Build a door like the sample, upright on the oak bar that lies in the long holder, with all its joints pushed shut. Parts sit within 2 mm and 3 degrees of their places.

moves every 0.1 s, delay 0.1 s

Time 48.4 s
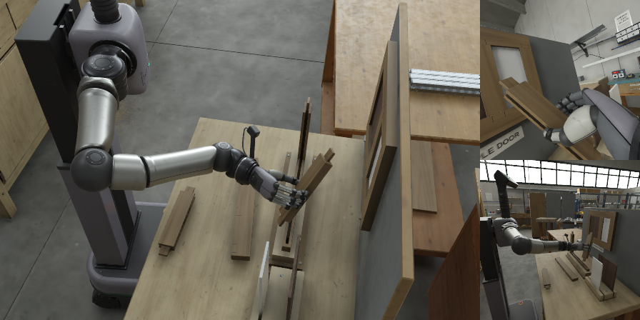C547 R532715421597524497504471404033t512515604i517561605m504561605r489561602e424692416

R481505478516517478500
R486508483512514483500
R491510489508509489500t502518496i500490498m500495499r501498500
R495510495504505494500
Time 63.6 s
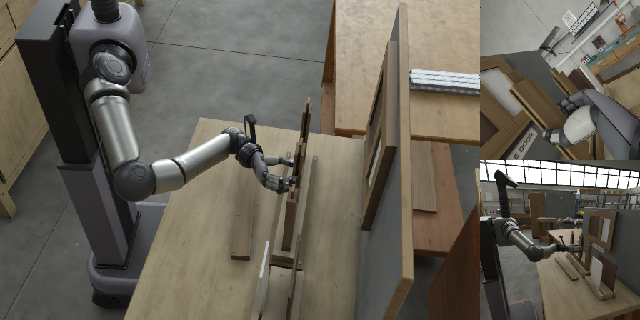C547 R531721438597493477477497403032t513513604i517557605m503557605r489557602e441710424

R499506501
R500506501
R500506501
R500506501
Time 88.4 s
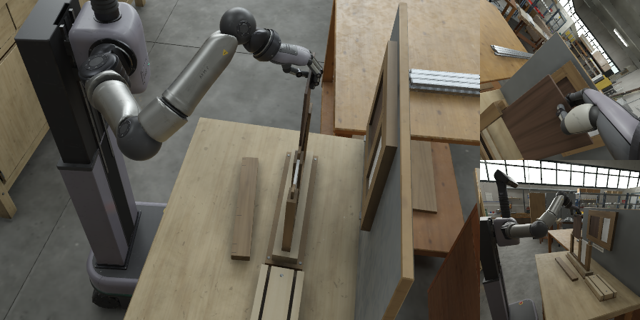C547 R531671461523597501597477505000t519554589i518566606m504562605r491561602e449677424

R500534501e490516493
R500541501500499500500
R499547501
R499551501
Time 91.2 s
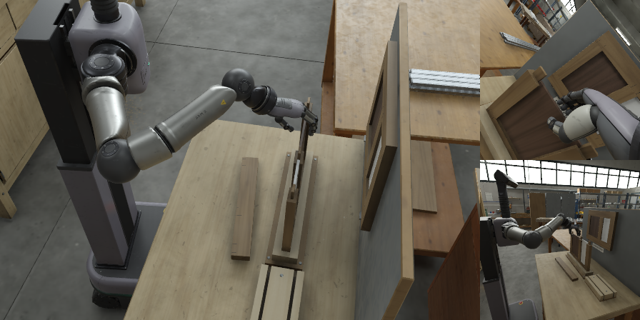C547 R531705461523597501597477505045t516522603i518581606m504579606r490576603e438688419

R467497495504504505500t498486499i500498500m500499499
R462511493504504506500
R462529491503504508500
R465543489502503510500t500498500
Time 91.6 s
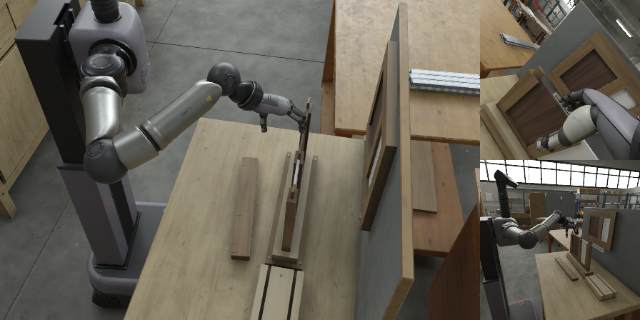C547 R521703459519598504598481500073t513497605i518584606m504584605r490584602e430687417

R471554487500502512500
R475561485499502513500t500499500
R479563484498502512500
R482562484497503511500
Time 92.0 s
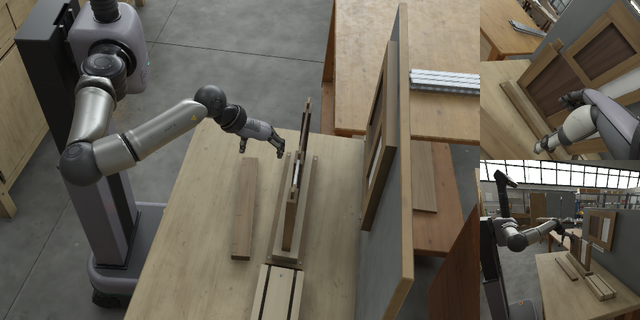C547 R509723453504600504600496496076t512495605i518584605m504583605r490584602e417688416

R484555486497503509500
R487545488498503508500
R491532492498502506500
R494521495
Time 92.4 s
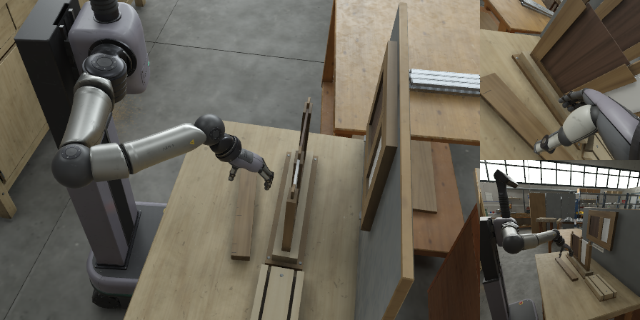C547 R503741448494600502600507493076t512495605i518584605m504583605r490584602e415689416

R497511498
hold
hold
hold
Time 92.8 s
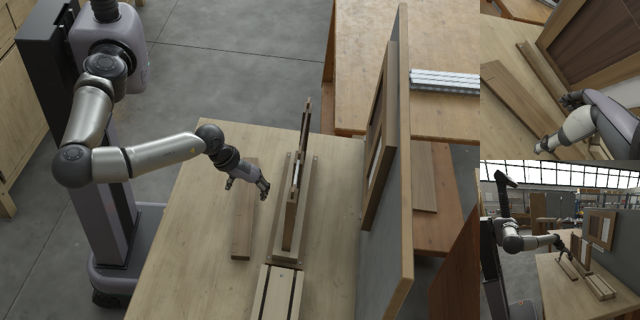C547 R502745447492600501599508492076t512495605i518584605m504583605r490584602e415689416

hold
hold
R501499501
hold
hold
R501499501
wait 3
R500504501t500504500i500495500m500494500r500494500
R500510501500500501500
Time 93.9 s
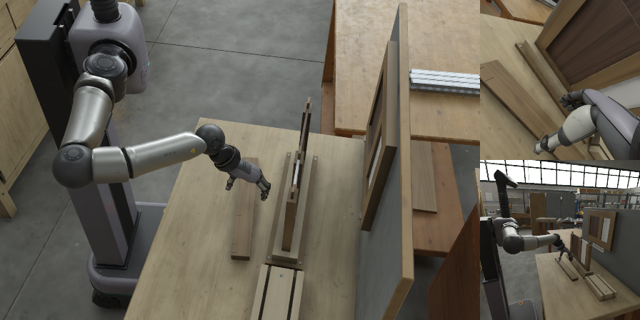C547 R502746447492600501599508492074t513496605i518582605m504582605r490583602e416689416

R500519500t500504500i500495500r500494500
R500525500t500504500i500496500m500495501r500494500
R499528500t500504500i500495500m500495501r500495500
R499526501i500495500m500495500r500494500
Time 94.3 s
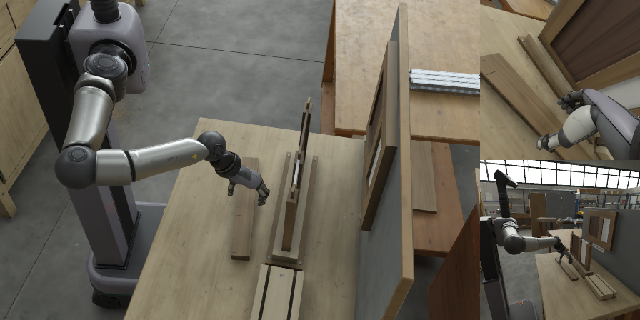C547 R502752447491600501599509492063t513501605i518577605m504576605r490576602e417690416

R500519501t500503500i500495500m500495500r500495500
R500513501t500503500i500495500m500495500r500495500
R500506501t500503500i500495500m500495500r500495500
Rt500503500i500495500m500495500r500495500
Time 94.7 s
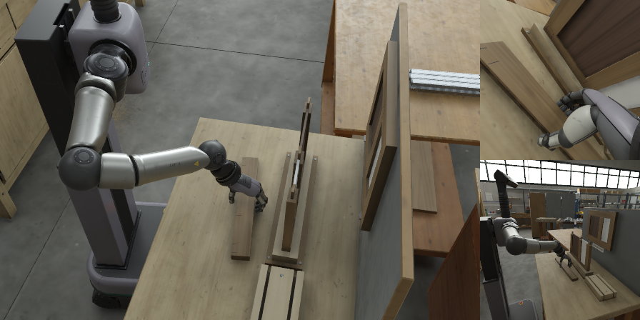C547 R502759447491600501599509492053t513504605i518570605m504570605r490570602e418691416

Rt500504500i500495500m500495500r500495500
Ri500495500m500495500r500495500
Rt500504500i500495500m500495500r500495500
Rt500504500i500495500m500494500r500495500
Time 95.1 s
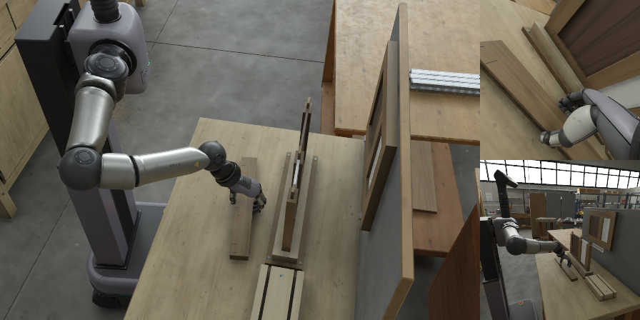C547 R502759447491600501599509492043t513508605i518564605m504564606r490563602e418691416

Rt500499500i500495500m499500500r499500500
Rt500507499i500497499m500498499r500499500
Rt501516498i500494498m500497498r500499500
Rt501523497i500491498m500494498r501497500
Rt501521497
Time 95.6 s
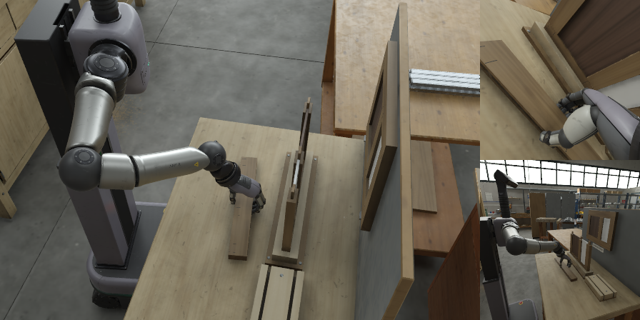C547 R502759447491600501599509492041t513509604i518562605m504563605r489562602e418691416

Rt501521497i499488498m500492499r500496499
Ri499487498
Rm500492498
hold
R500497501
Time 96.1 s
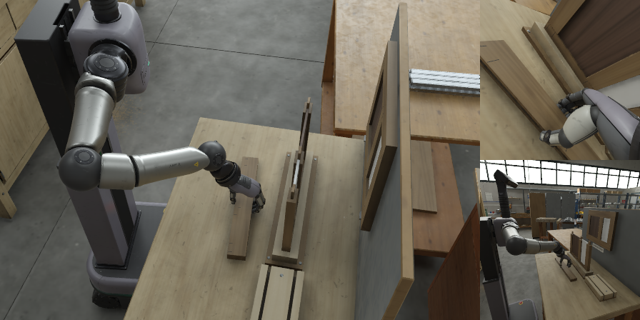C547 R502759447491600501599509492040t513509605i517562606m503562605r489561602e418691416

R500493501500500499500
R500487500501499498500
R500479499502499496500t499522496
R500470497503498493500
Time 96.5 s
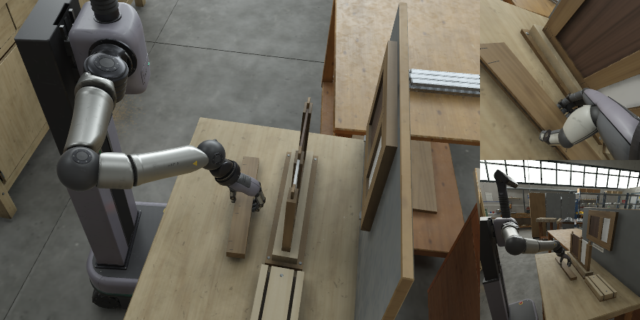C547 R502757446492600501599508493040t514509605i517562606m503561605r489561602e417691416

R500459495505497488500e472488502
R500450493507495483500e463486505
R500442490509494478500e456485507
R500436488511493474500e453488510
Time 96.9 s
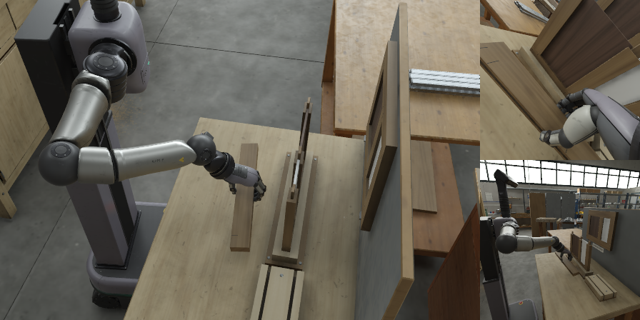C547 R503743444507599508600493497040t513509605i517562606m503562605r489561602e409687416

R500431487512493470500e456490513
R500429487511495467500e459497514
R501430488508498465500
R502433491505501464500
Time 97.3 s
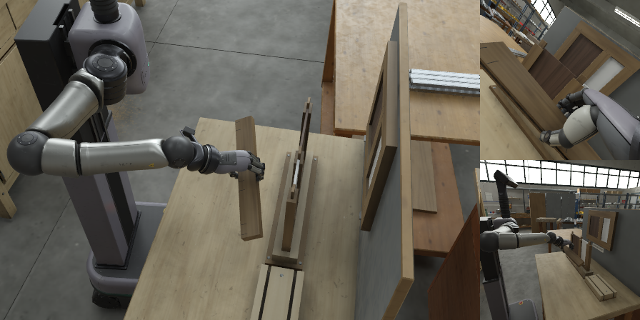C547 R504719440540589523591459501040t513509605i517561606m503561605r489561602e394684420

R502443495502504467500
R504458498500506474500
R505469502498506479500
R506476505498505483500
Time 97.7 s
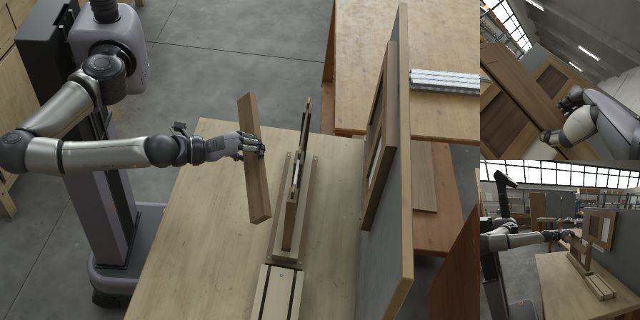C547 R506699438572566521568427496040t513509605i517561606m503561605r489561602e385683424

R509477508497506482500
R518475511495511476500
R527477513492515472500
R535483514491518471500
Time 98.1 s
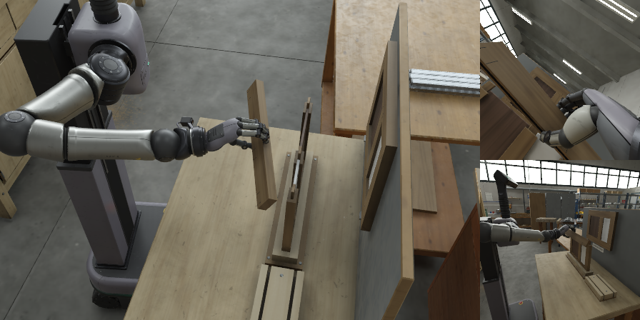C547 R511690441589545510546411494040t513509605i517561606m503561605r489561602e392673422

R538491514492518474500
R539500515493517478500
R536506514494514482500
R530510513495510486500
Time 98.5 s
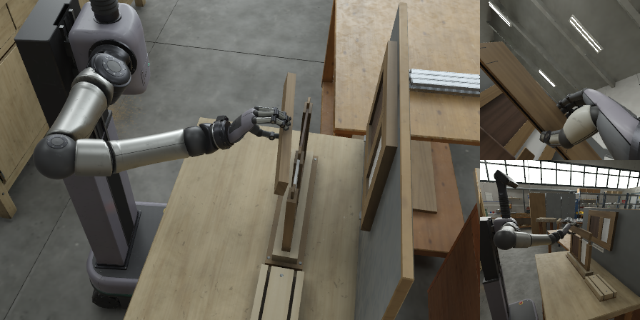C547 R525688444598519488519402496040t513509605i517561606m503561605r489561602e413686416

R523510511496507490500
R514508508497504494500
R507507505498502497500
R502505502
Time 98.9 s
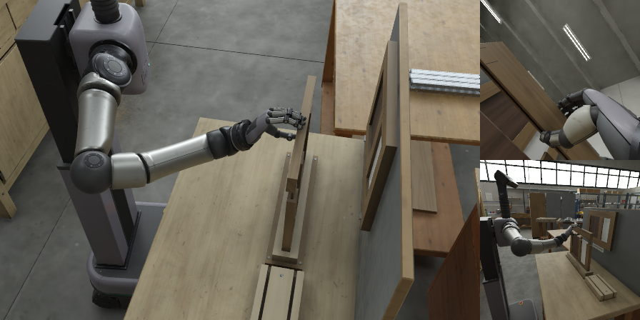C547 R531691447598510482509400498040t513509605i517561606m503561605r489561602e423694416

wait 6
R499499502
hold
hold
hold
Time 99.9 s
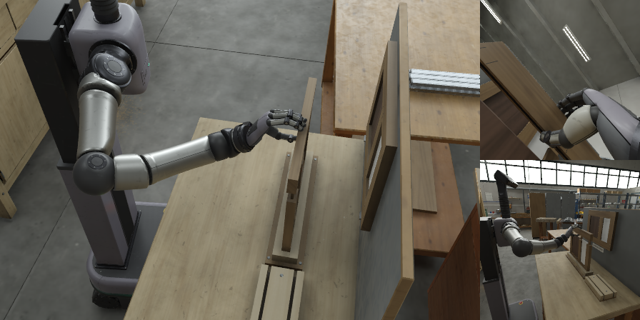C547 R531692447598509482509400499040t513509604i517561606m503561605r489561602e424695416

hold
R499502502499500499500
R499504502498499499500
R500506502
R500506501
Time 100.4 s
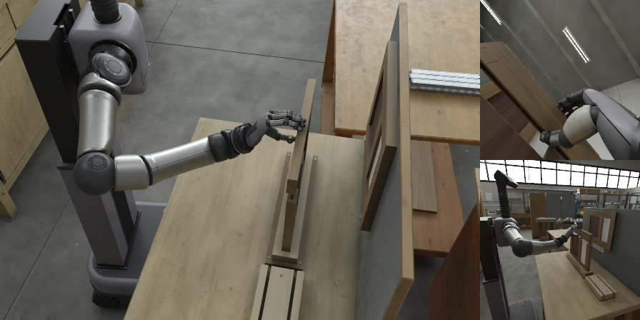C547 R531693447598508482508400500040t513509604i517561606m503561605r489561602e424695416

R500506502
R500506502
R500505502
hold
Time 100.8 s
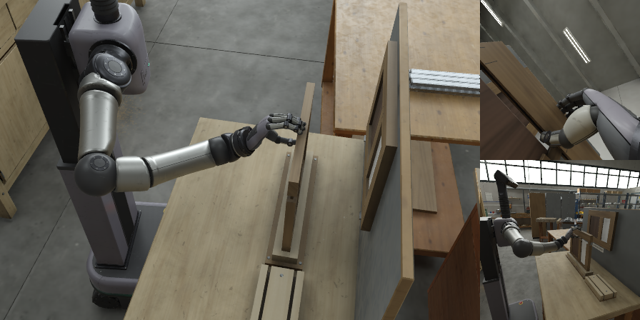C547 R531696447598508482508400501040t512509604i517561606m503561605r489561602e425696416

R499500501
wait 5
R500500501
hold
hold
R500499501500500501500t500511499i500494499m500497499r500499500
R500499501501500502500t500499500i500499500m500499500r500499500
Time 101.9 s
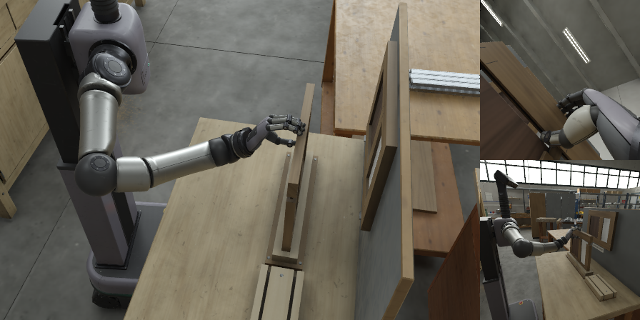C547 R531696447598508482508400501040t512509604i517561606m503561605r489561602e425696416

R500498501501500505500t500498500i500501500m500501500r500501500
R499498501502500508500t500497500i500503500m500503500r500503500
R499500501502500510500t500496500i500504500m500504500r500504500
R498503502502500510500t500495500r500504500
